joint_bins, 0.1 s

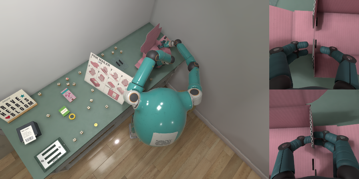R joints 91 41 -58 45 102 -48 52, 770 -124 847, 46 54 -71, 75 -66 -1, 0, tips 0 -10 129, 12 5 129, -12 5 131. L joints 141 6 -126 75 -73 70 44, 533 -35 855, 37 43 -82, 74 -67 -1, 28, tips 0 23 130, 12 -22 131, -12 -23 131. Torso joints 412. Base. Camera -311 359 2133, 40 -14 -91, -6 -99 12

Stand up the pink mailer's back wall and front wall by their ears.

128 128 128 128 128 128 128 0 128 128 128 128 128 128 128 128 128 128 128 128 128 128 128 128 58 128 128 128 128 128 128 128 128 128 128 128 128 128
